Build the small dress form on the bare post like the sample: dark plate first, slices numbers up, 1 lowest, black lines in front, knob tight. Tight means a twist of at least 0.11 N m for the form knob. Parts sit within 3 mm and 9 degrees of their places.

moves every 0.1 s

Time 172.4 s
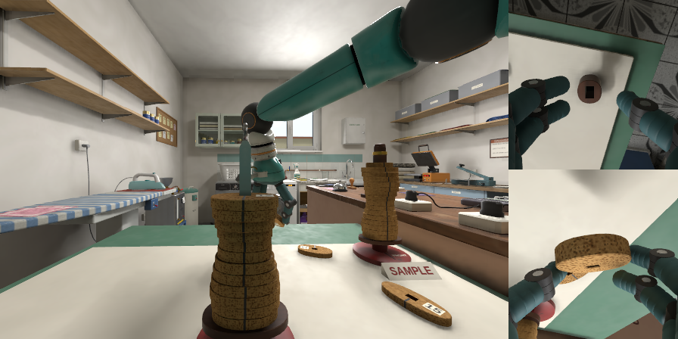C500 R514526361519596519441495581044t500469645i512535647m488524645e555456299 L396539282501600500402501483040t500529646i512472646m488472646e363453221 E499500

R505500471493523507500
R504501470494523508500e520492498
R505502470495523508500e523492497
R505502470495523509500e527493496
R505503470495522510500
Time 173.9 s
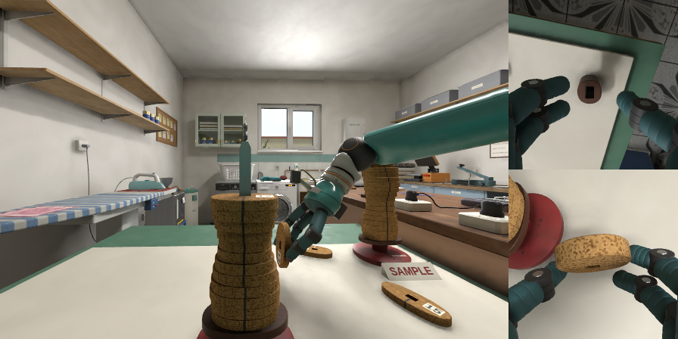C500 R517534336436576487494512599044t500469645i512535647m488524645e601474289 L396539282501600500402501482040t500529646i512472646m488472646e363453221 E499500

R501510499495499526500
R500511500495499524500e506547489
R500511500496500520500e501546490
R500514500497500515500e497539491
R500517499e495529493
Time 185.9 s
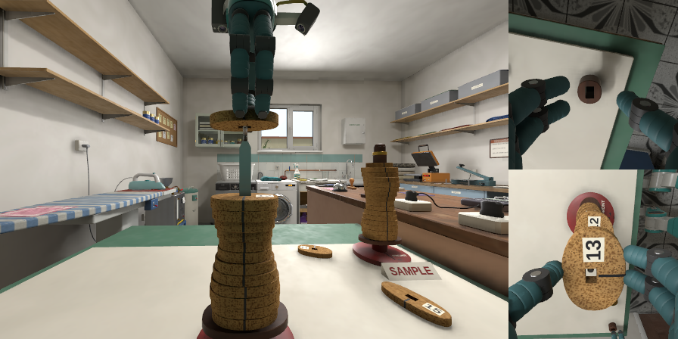C500 R498480304498600498506498400049t500467645i512533647m488533646e571439292 L396539282501600500402501483040t500529646i512472646m488472646e363453221 E499500

R500518500
R501519500
R500520499e505507502
R500526499500499501500e504510503
R500530500e503515505
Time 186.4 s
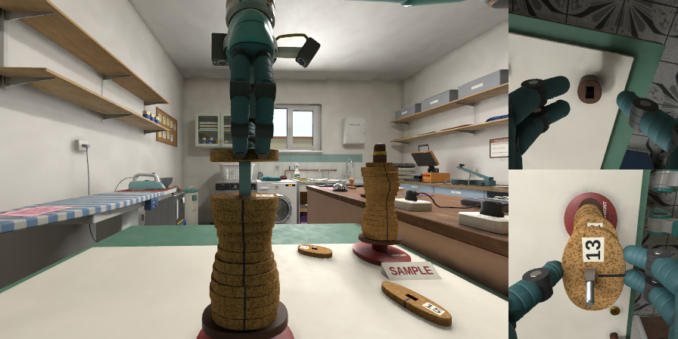C500 R498491304498600499506499400049t500466645i512532647m488533646e572444294 L396539282501600500402501482040t500529646i512472646m488472646e363453221 E499500

R500527500e503513504
R500519500
R500508499
hold
hold
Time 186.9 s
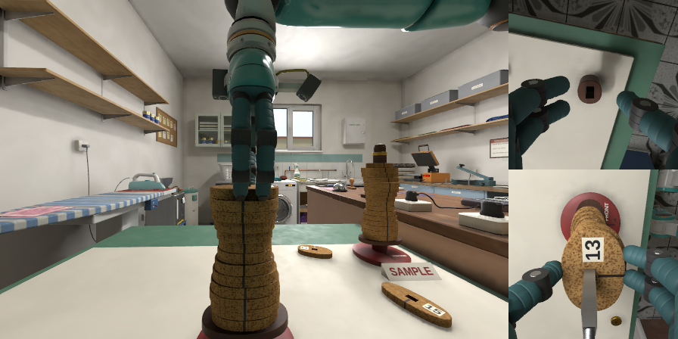C500 R498502304497600499506499400050t500466645i512532647m488533646e573448295 L396539282501600500402501483040t500529646i512472646m488472646e363453221 E499500

R500500500t500507499i500496499m500495500
Rt500502500i500499500m500498500
Rt500499500i500501500m500501500
Rt500498500i500502500m500502500
Rt500497500i500503500m500503500
Rt500496500i500505500m500504500
Rt500495500i500506500m500505500
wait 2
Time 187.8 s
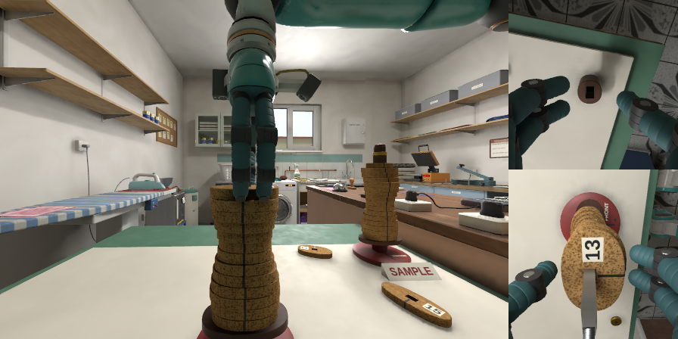C500 R498502304497600498506499400063t500459645i512539647m488539646e573448295 L396539282501600500402501483040t500529646i512472646m488472646e363453221 E499500

hold
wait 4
R500497500
R500486500
R500472500t500501500i500499500m500499500
R500457500t500504500i500497500m500497500
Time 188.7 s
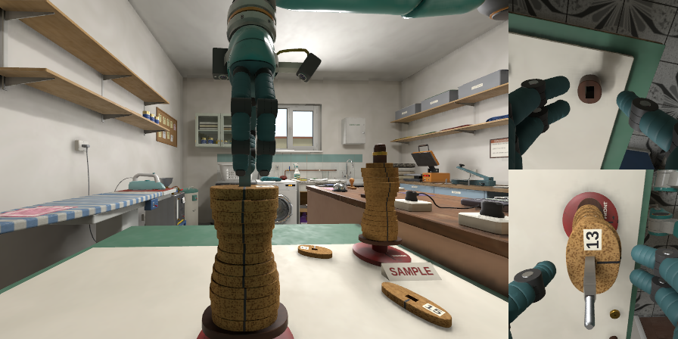C500 R498493304497600498506499400063t500459645i512540647m488539646e573446294 L396539282501600500402501483040t500529646i512472646m488472646e363453221 E499500

R500447502500501499500t500501500i500499500m500499500e494474491
R503451507e495476490
R509465514500503500500e499484493
R519492528500506499500e507501499
R526512540500507499500e514511502
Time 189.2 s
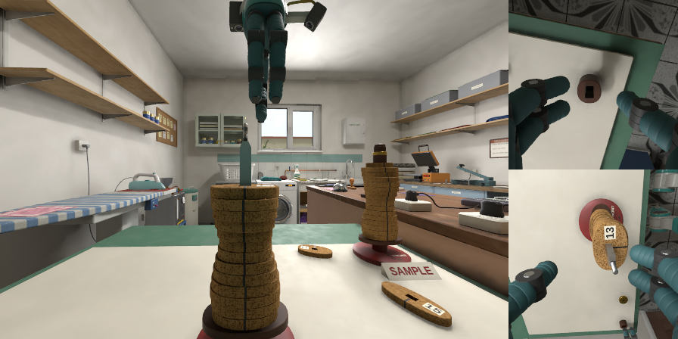C500 R504476314498600498500498400061t500460645i512539647m488538646e572436291 L396539282501600500402501482040t500529646i512472646m488472646e363453221 E499500

R530529545500508499500e517519505
R529530544501508500500e514517504
R528535541500508500500
R527536540500508500500
R525539538501507499500
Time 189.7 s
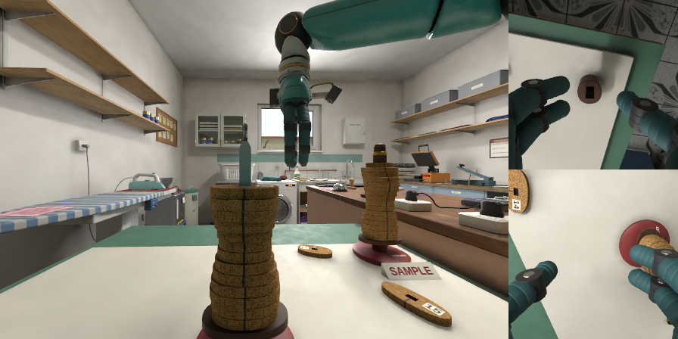C500 R519493335498600498486498401061t500460645i512539647m488538646e579448294 L396539282501600500402501483040t500529646i512472646m488472646e363453221 E499500

R524541537501507499500
R523542536501507499500
R523543534501506500500e498521506
R522545533501506500500e495522506
R521546533501506500500e490524507
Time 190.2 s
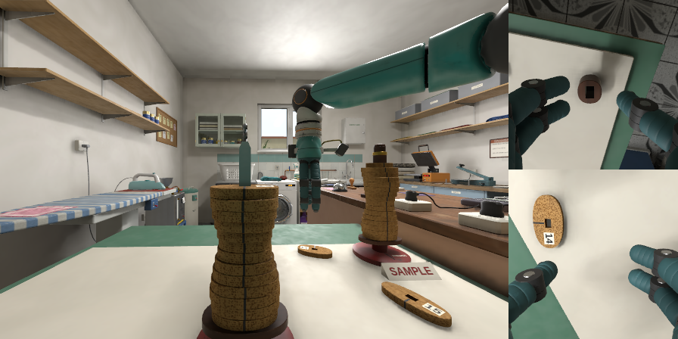C500 R533519356499600498472498404061t500460645i512539647m488538646e579461297 L396539282501600500402501483040t500529646i512472646m488472646e363453221 E499500

R520547532501506500500
R519546530501506499500
R516539525501505499500
R512530519501503500500
R506516510
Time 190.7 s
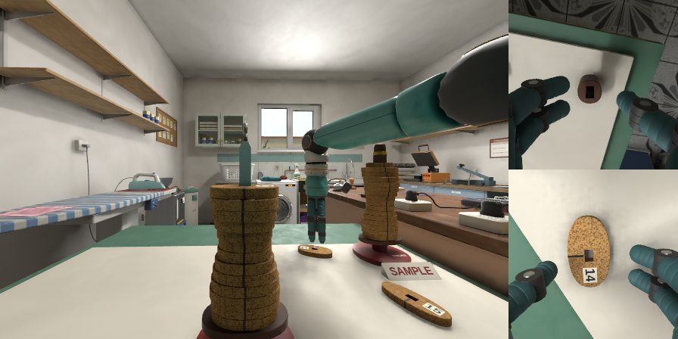C500 R542540369499600499464498407061t500460645i512539647m488538646e568475300 L396539282501600500402501483040t500529646i512472646m488472646e363453221 E499500

R501505503
hold
hold
hold
hold
R498513502
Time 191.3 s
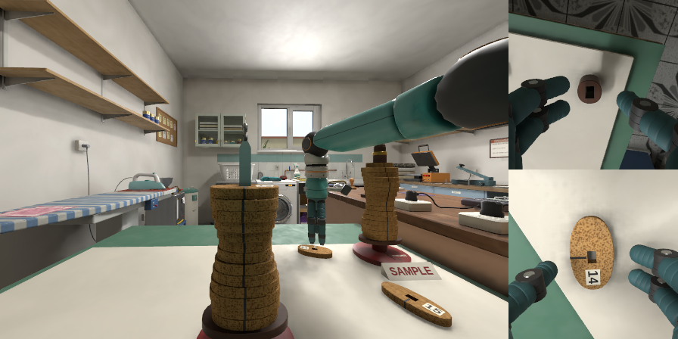C500 R542540370500600499464499407061t500460645i512539647m488538646e568476300 L396539282501600500402501482040t500529646i512472646m488472646e363453221 E499500

R496524503
R496525502
R499517501
R500509500
R500503500
